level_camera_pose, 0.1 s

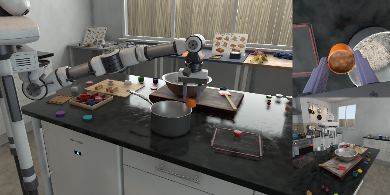R 185 362 933, 0 100 0, -97 0 24, 42. Base. Camera 557, 0 36 93, 100 0 0
R546590483500600500403500524042 B500500500

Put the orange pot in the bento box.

R541590489500600500403500523037
